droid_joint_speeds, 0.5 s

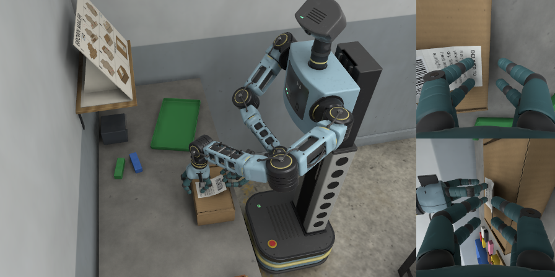R joints 51 -17 -103 82 -15 -103 -80, 416 166 115, 94 -1 -34, -34 1 -94, 15, tips 19 -16 131, 19 16 131, -19 16 131, -19 -16 131. L joints 89 38 -103 90 83 -71 -128, 536 166 92, 13 -1 -99, 99 -3 13, 34, tips 19 25 131, 19 -25 131, -19 -25 131, -19 25 131. Torso joints 726. Base. Camera 650 1031 1249, -13 -69 -72, -98 20 -1

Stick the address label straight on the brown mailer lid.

[0.02, 0.08, -0.04, 0.17, -0.01, 0.02, -0.03, 0.86, 0.000, 0.000, 0.000, 0.000, 0.000, 0.000, 0.000, 0.000, 0.000, 0.000, 0.000, 0.000, 0.00, 0.00, 0.00, 0.00, 0.00, 0.00, 0.00, 0.65, 0.000, 0.000, 0.000, 0.000, 0.000, 0.000, 0.000, 0.000, 0.000, 0.000, 0.000, 0.000, 0.000, 0.000, 0.000, 0.000]
